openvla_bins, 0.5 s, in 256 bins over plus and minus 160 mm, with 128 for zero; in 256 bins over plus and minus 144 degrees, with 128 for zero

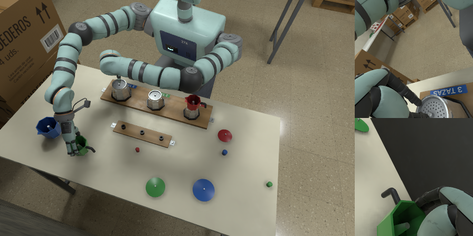R -388 100 814, -5 55 83, 12 83 -54, 61, tips 13 4 105, 17 78 105, 3 78 105. L -264 -181 946, -5 55 84, 33 80 -50, 8, tips 12 -23 105, 13 -50 107, 5 -37 61. Base. Camera 821, 4 -55 -83

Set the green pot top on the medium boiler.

189 67 132 130 106 95 147 128 128 128 128 128 128 128 128 128 196 137 86 127 132 134 20 128 126 128 128 128 128 128 128 128 128 128 128
